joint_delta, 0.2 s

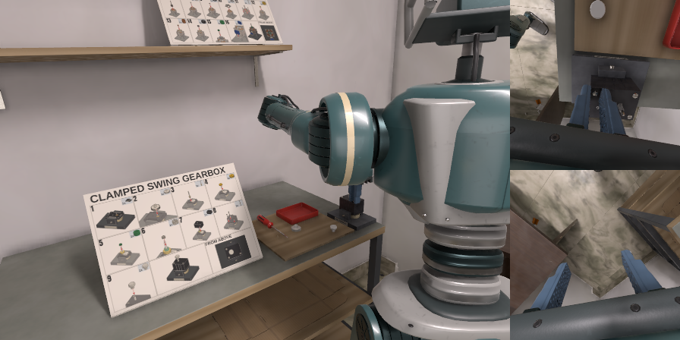R joints 118 53 -125 119 -81 72 -121, 392 -230 178, -1 0 -100, -2 100 0, 70. L joints 96 23 -114 99 -88 68 -170, 440 74 97, 1 0 -100, 90 44 1, 13. Torso joints 479. Base. Camera -549 346 530, 95 6 -30, 5 -100 -6

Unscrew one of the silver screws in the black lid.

L507498491501506492739494 B500500500
